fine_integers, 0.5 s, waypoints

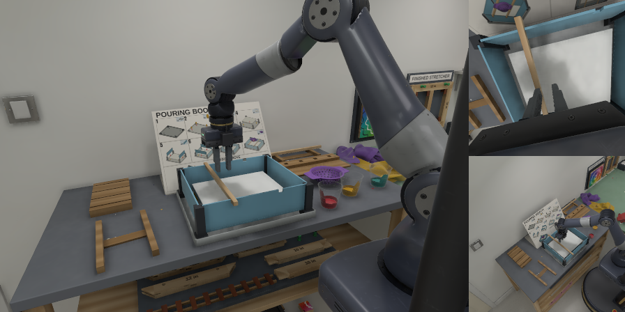R 510 268 134, 2 1 -100, 11 -99 -1, 23. Base. Camera -238 467 443, 90 -28 -34, -31 -95 -4
50960,26807,13446,-31265,-1660,-331,2297,0,0,0

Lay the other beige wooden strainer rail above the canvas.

62337,11124,14108,-30959,-10377,-2577,2297,1,-18,0
